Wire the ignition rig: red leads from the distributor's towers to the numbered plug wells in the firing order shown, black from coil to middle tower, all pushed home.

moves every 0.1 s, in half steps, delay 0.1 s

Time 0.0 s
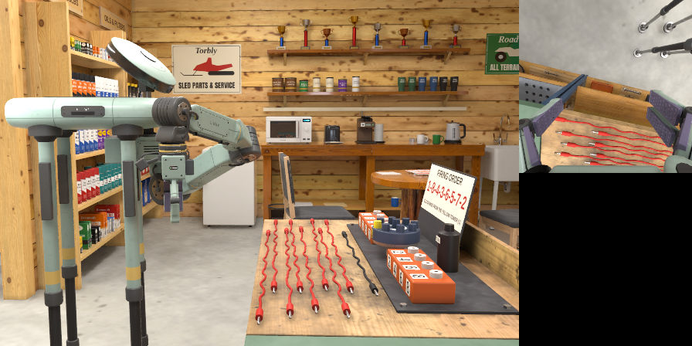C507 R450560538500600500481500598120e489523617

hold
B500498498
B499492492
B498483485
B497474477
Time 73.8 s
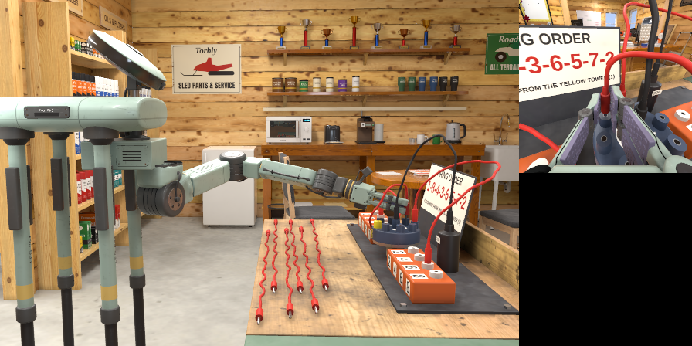C507 R608570623590523463462500408015e477548694

R504550498
R504540500
hold
R504530500
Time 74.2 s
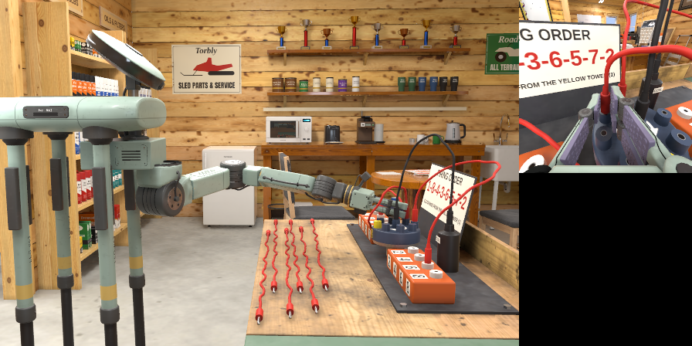C507 R608573623591521463462500408015e478555695

R504518498
R504506498
R504496498
R502494498
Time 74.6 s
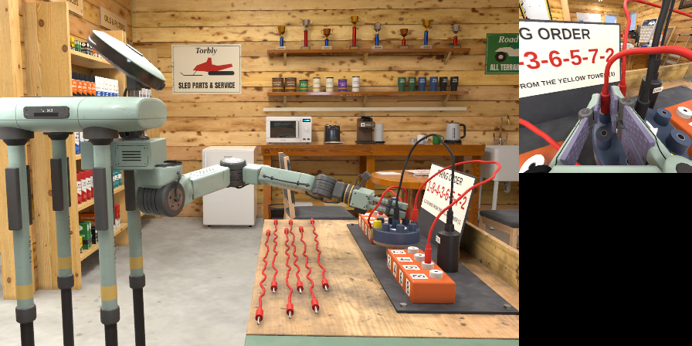C507 R608572623590522463462500408015e477551694

hold
hold
R502494498500500500510
R502494498500500500509
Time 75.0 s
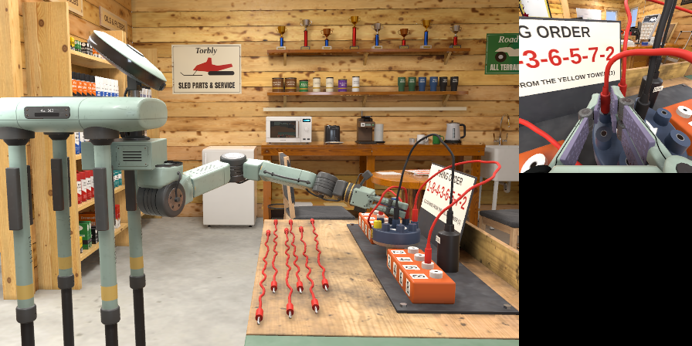C507 R608572623590524463462500408015e477548694

hold
hold
R486496508
R462488517
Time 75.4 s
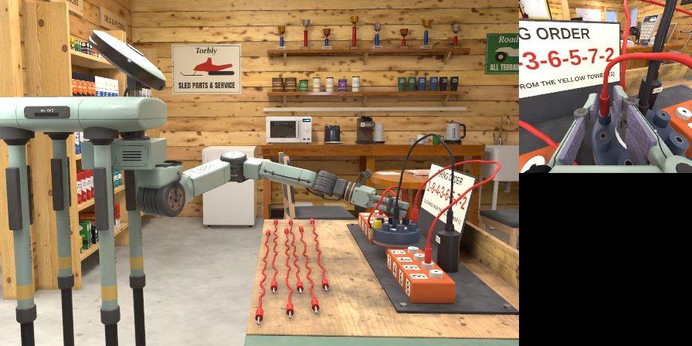C507 R609572623590524463462500408024e478547693

R435474530500496500500e437496538
R415462537500488500500e423498542
R409452537500472500500e427496536
R413444533500454502500e449486522
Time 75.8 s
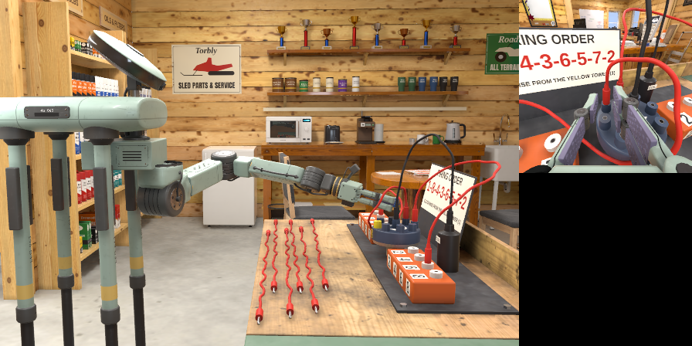C507 R597567628591524466465500406024e467546700

R420448510500446506500e490466496
R425458478500444512500e533436467
R430470444501448524500e572416436
R436482418497452540500e608438415
